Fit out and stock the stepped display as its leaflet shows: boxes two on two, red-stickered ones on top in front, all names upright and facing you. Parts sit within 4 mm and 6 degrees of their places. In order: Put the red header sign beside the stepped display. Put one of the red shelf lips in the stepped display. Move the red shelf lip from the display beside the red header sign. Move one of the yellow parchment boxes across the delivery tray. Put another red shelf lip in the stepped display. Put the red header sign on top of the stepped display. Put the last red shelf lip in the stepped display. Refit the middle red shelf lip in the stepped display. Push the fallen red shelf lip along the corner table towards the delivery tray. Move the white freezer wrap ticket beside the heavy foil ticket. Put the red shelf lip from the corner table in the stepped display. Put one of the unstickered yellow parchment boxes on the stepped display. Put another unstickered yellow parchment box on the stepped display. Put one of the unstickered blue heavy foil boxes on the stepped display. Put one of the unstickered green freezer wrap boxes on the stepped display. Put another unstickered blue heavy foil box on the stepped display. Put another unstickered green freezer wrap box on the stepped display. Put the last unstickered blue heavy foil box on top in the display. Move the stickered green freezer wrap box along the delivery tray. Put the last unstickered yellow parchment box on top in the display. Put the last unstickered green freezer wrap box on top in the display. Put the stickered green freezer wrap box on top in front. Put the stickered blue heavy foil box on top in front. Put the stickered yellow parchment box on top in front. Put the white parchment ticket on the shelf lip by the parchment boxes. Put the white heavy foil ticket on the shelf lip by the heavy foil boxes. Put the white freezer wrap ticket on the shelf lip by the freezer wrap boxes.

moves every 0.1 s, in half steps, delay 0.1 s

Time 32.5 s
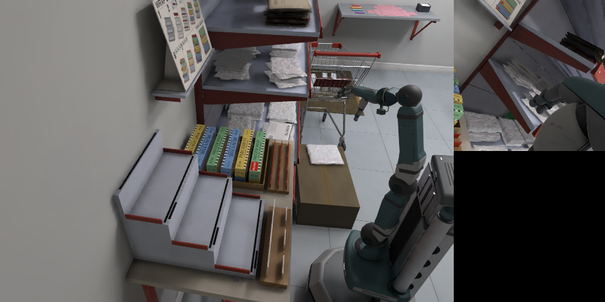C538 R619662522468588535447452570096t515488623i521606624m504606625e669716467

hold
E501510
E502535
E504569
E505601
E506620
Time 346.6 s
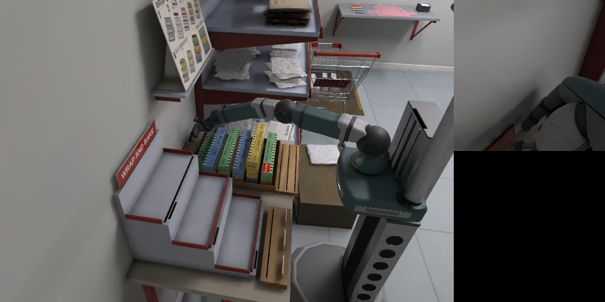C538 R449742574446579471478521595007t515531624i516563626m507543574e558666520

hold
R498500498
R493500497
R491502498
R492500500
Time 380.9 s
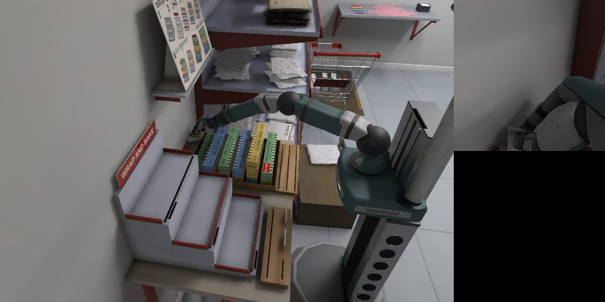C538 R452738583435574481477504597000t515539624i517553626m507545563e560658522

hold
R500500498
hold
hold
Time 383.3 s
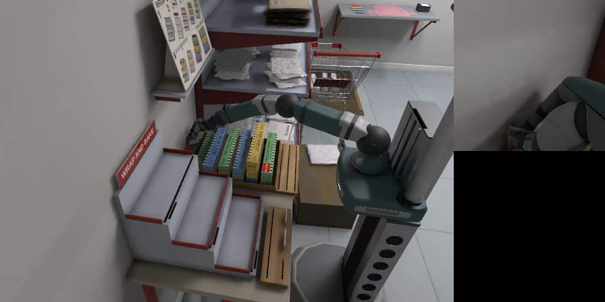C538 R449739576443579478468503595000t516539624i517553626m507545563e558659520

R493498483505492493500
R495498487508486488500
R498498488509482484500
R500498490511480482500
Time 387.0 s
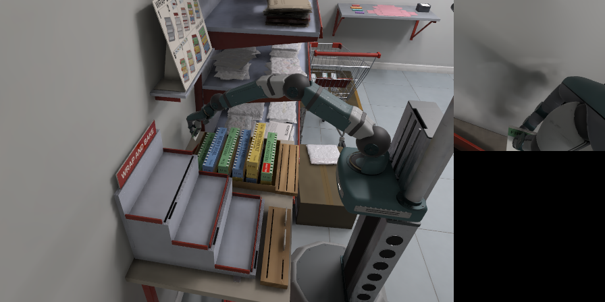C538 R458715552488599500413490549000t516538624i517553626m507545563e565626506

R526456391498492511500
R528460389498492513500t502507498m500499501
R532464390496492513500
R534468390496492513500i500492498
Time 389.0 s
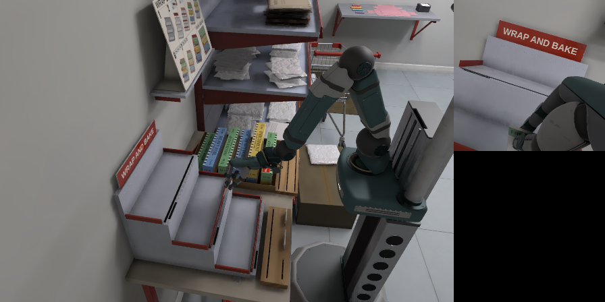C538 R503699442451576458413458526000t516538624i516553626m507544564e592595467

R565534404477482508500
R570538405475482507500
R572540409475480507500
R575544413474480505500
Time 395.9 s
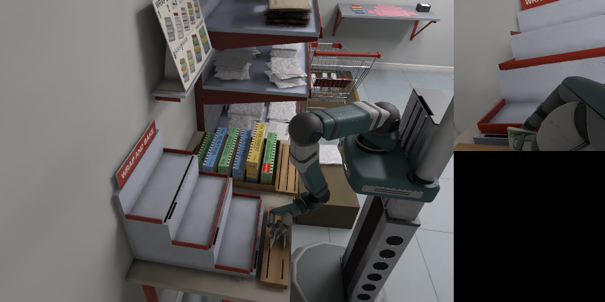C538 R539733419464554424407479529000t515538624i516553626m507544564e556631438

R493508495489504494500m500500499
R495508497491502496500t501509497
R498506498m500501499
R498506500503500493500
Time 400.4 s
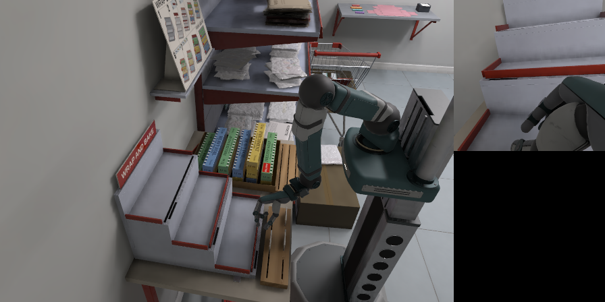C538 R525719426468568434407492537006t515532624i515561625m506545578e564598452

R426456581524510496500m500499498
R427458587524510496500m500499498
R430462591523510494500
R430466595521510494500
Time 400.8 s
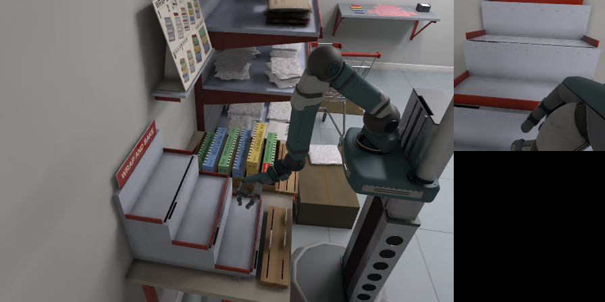C538 R510711443466579449410488542005t515532624i515561625m506544575e570587465

R433472596521510492500
R433476600521508492500
R433482600519508492500
R434488602519506492500
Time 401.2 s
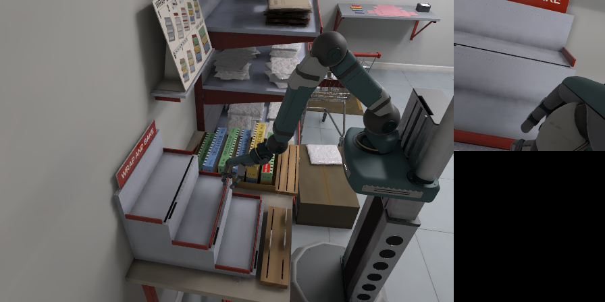C538 R496705463468587462412486545005t515532624i515561625m506544575e572583475

R434494602517506491500
R436500604517506491500
R436508602515504491500
R434516602515504493500
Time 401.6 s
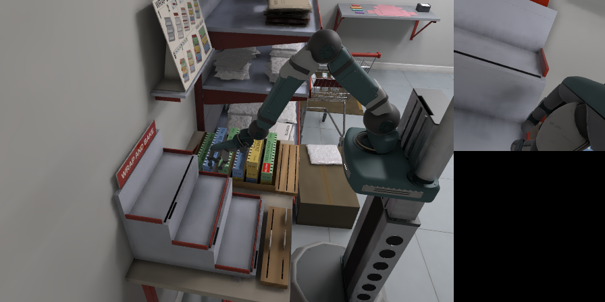C538 R482705483472593474413487547005t515532624i515561625m506544575e569587483

R433522600513502493500
R435528598513502493500
R434534594511502492500
R434540592511502494500
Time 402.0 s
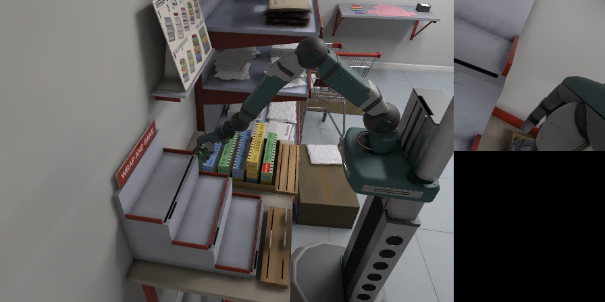C538 R469710503478596483413488547005t515532624i515561625m506544575e562598491

R433546590509500494500
R435552586509500494500
R438560579507500497500
R442568570507500497500
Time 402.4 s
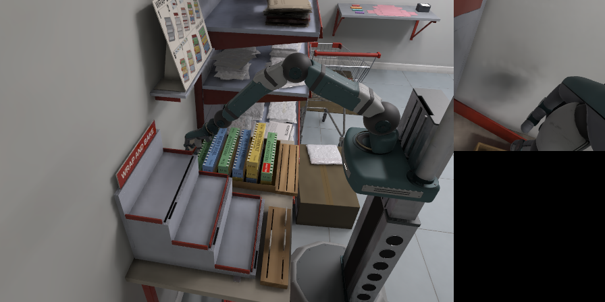C538 R455720521483598489412490547005t515532624i515561625m506544575e554617499

R451568554
R466558535
R481540516502500502500
R491520504
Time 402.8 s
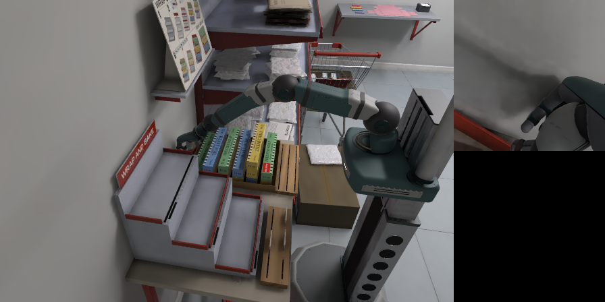C538 R446732531485599492412491546005t515532624i515561625m506544575e550635502

hold
hold
hold
R500512500
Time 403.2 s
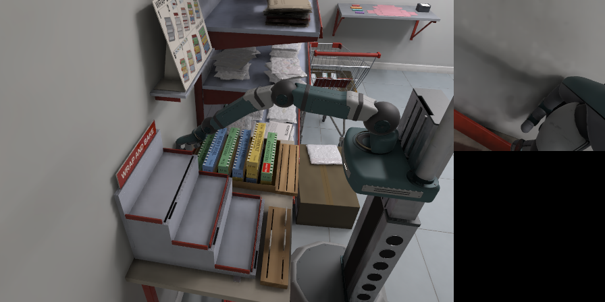C538 R445734531485599492412490546005t515532624i515561625m506544575e550636502

R500526500
R500534500
R500534500
R500532500
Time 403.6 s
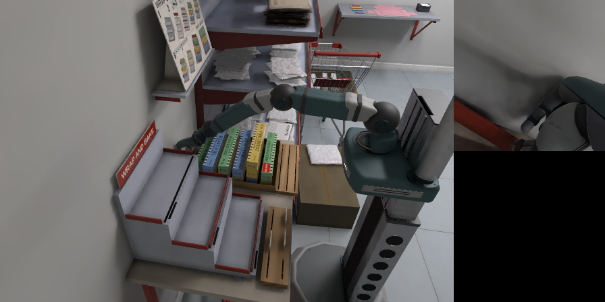C538 R445740531485599492412490546005t515532624i515561625m506544575e550642502

R500528500
R498518500
hold
hold
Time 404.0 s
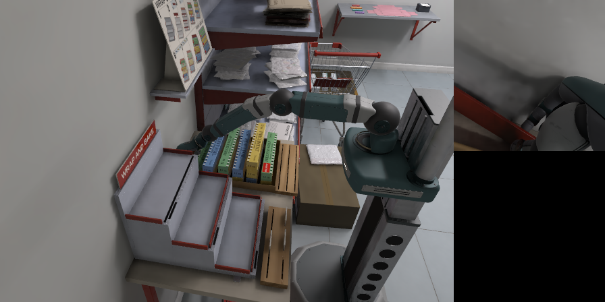C538 R445744531485599492412490546005t515532624i515561625m506544575e549646502

hold
Rt500504500i500496500
hold
Rt500504500i500496500
Rt500504500i501496500
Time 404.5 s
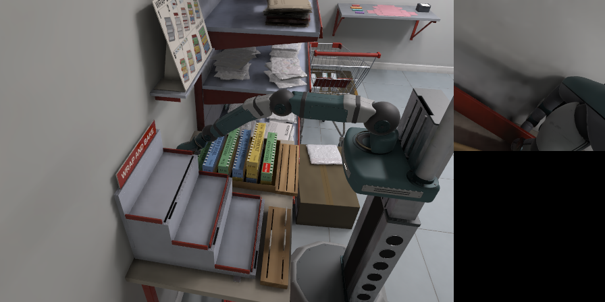C538 R445744531485599492412490546000t515536624i516558625m506544575e549646502

Rt500504500i501496500
Rt500504500i501496500
Rt500501500i500499500
Rt500504498i500496498m500500498
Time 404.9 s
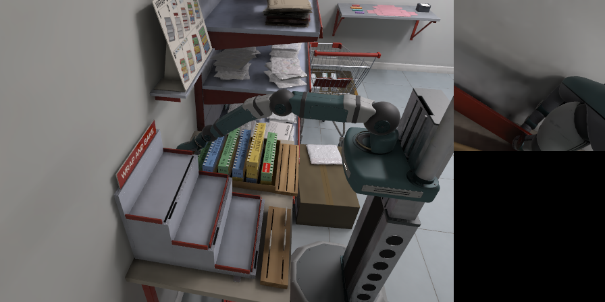C538 R445744531485599492412490546000t515538625i517555626m506544575e549646502

Rm500500497
Rt501506498i501495498m500500497
Ri501495499m500500497
R502496502m500500497
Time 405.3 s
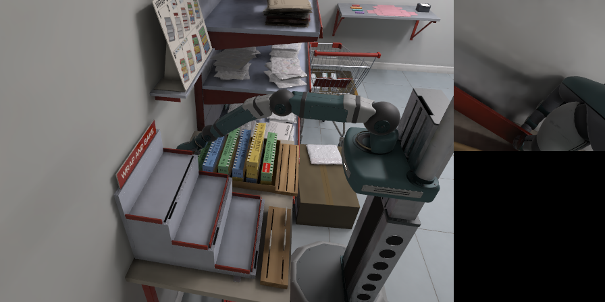C538 R445744531485599492412490546000t515539624i516554625m506544572e549646502

R503494507t500505499m500500497
R504492511502500500500
R505490513
R504486511
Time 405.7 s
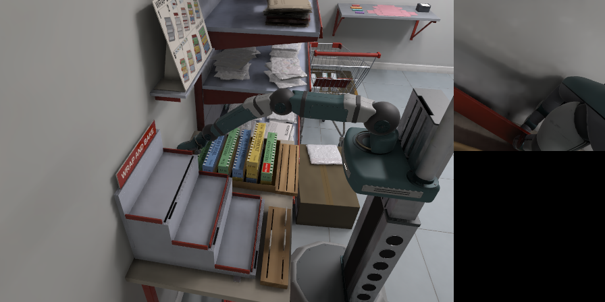C538 R446743533485599493412490546000t515539624i517554626m506544569e550644503

R504478509
R505470505
R505460503500500500500
R506454501
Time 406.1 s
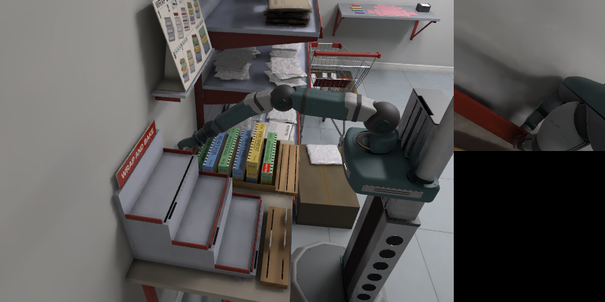C538 R447738534485599494412489546000t515539624i517554626m506544568e550638504

R510452500
R512454500
R512466500
R506482501
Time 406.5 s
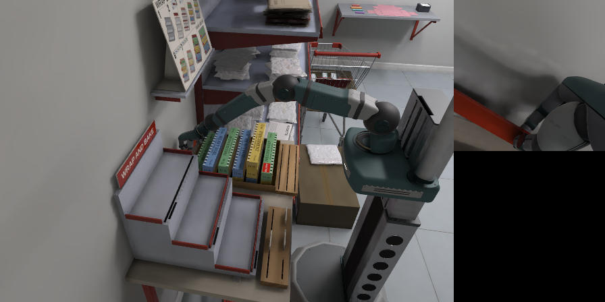C538 R449728534485599494412489546000t515539624i517554626m506544568e552628504

hold
hold
hold
R506486501500500500500
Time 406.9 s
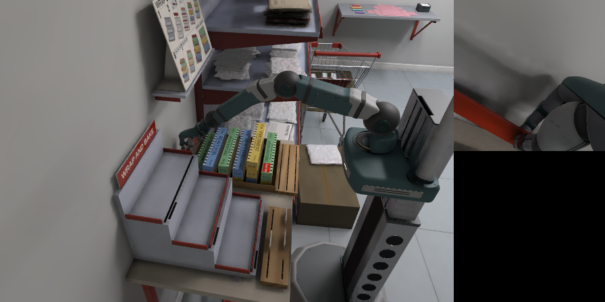C538 R449727534485599494412490546000t515539624i517554626m506544568e552628504

R515468505
R524448508498504500500
R530438509496508503500
R536426509493512507500
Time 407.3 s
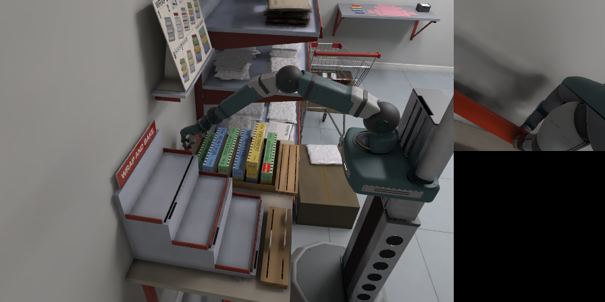C538 R453720535484599493413489548000t515539624i517554626m506544568e555617504

R542420506490518510500
R545414502484522513500
R544416496482524514500
R542418484481524516500
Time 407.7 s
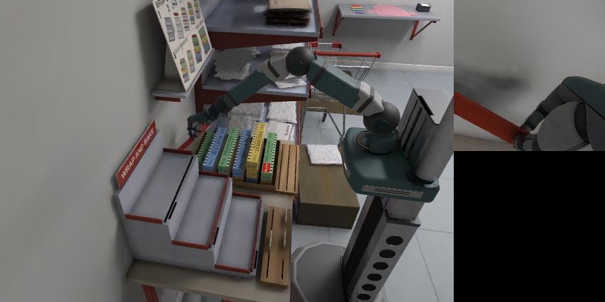C538 R461703536475596488421487560000t515539624i517554626m506544568e564600502

R538420473479522518500
R531424458479518516500
R522430443480512514500
R511440431484506511500
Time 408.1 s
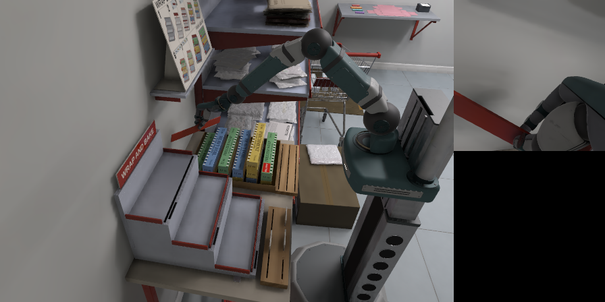C538 R468687529461590479433487573000t515539624i517554626m506544568e574586497

R504448424487500508500t502505499m500500499
R499456417489496506500
R494460414491492504500
R491464410494490501500
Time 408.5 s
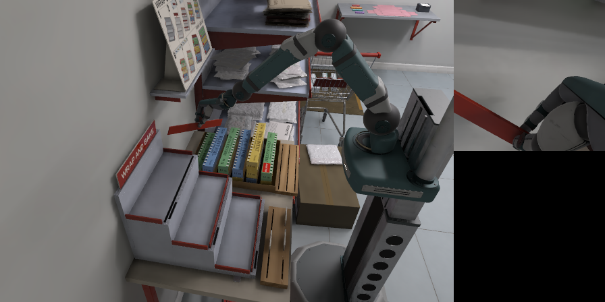C538 R468676513455585472433490574000t516539625i517554626m506544568e579579490

R491468408496488501500
R489472408496486501500
R487474407498486500500
R486476405500484498500
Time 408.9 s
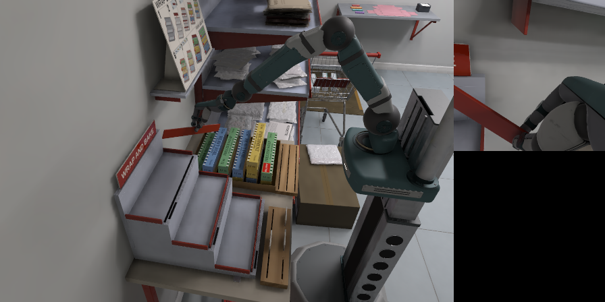C538 R467670495458584465427491568000t516539625i517554626m506544568e581577483

R486478405500482498500
R486482405502482498500
R486482405502482500500
R486484403502482500500
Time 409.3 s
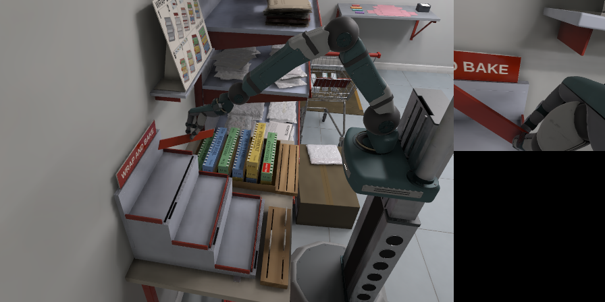C538 R464665476463585461419492558000t516539625i517554626m506544568e581576478

R486486403502480500500
R486488403504480499500
R486492405506480499500
R486498405506480499500
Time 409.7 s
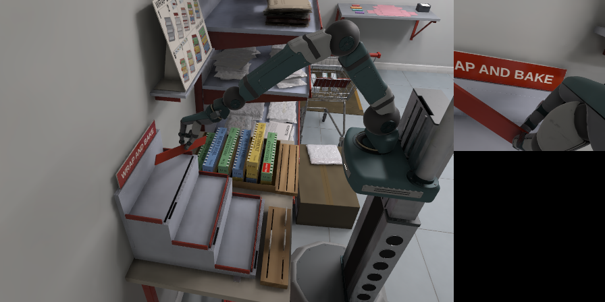C538 R461663456469586459412491546000t516539625i517554626m506544568e579578472

R484502405506480499500
R484512414506482499500
R485522430504486499500
R488530456502490502500
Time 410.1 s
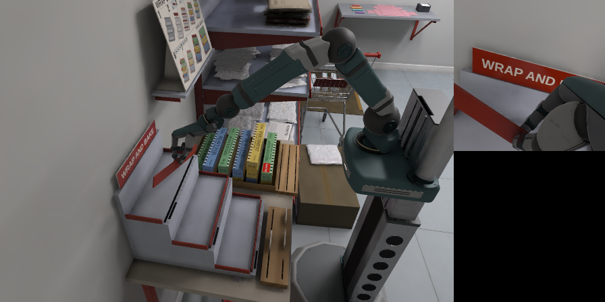C538 R458664438476588459406490533000t516539625i517554626m506544568e575582466

R492528477
R496518491500498500500
hold
hold
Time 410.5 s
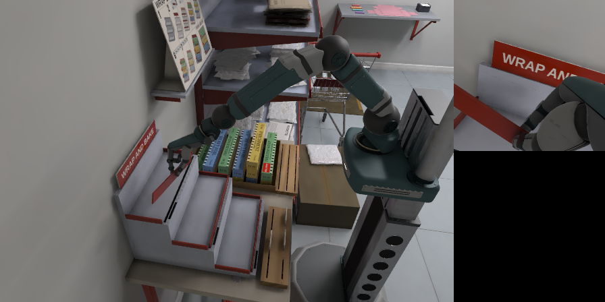C538 R456669434477588459405490530000t516539625i517554626m506544568e572585464

Rt500505498
R500502500
R498514498506496499500
R497528494510490498500
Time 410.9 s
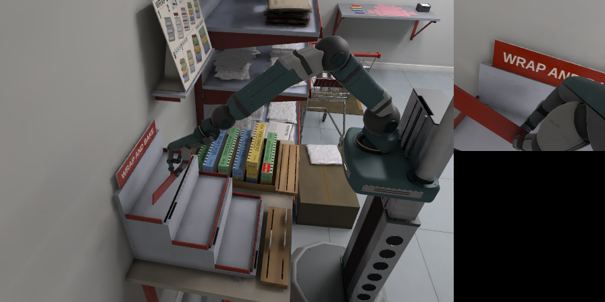C538 R456670434478589459405490530000t515539624i517554626m506544568e572585464

R497534494512488498500
R499532496512490498500
R500522502
R501516508
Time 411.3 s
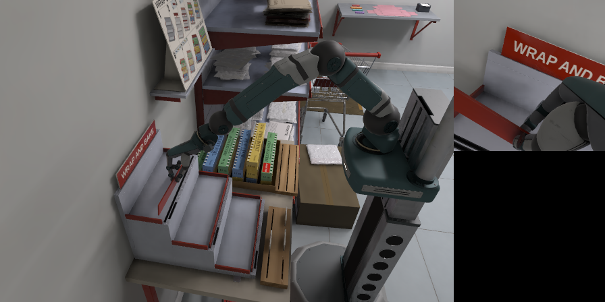C538 R456676433482592465403489522000t515539624i517554626m506544568e569588463

R503510516
R504506520500502500500
R504502522500504500500
R504500522
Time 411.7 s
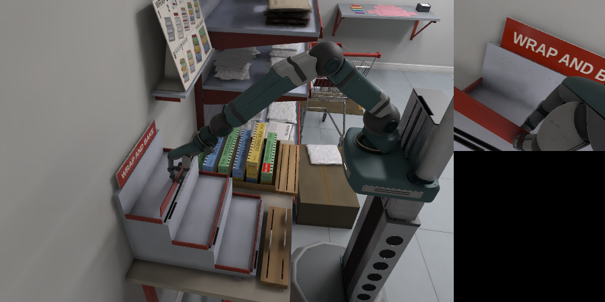C538 R457678436481592466403489523000t515539624i517554626m506544568e569588465

R506500523500504500500
R504502524500504500500
R504502524500504498500
R506502523498504498500
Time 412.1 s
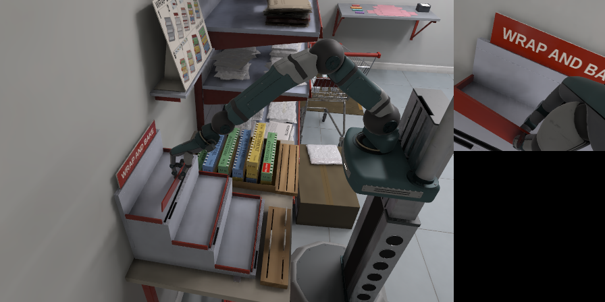C538 R457679441481592466404489526000t515539624i517554626m506544568e569587466

R506502523500504500500
R504502522500504500500
R503502514500502500500
R501500506
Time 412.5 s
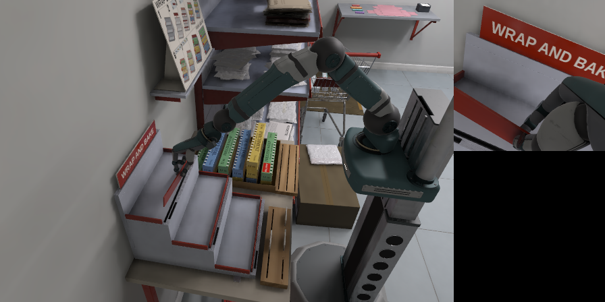C538 R458679445480592466405490528000t515539624i517554626m506544568e570586468

hold
hold
R497506505501500496500
R493514507502502489500
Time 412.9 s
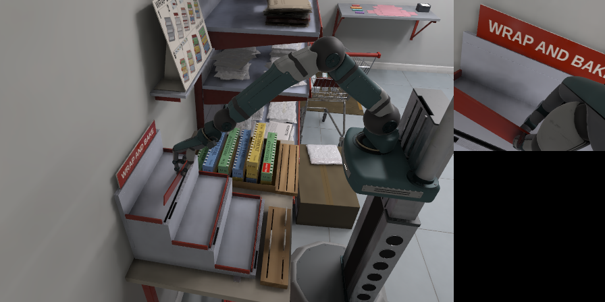C538 R459679445480592467405490528000t515539624i517554626m506544568e570587468

R493522507502502489500
R495526505500500492500
R496532501
R498538498500500498500
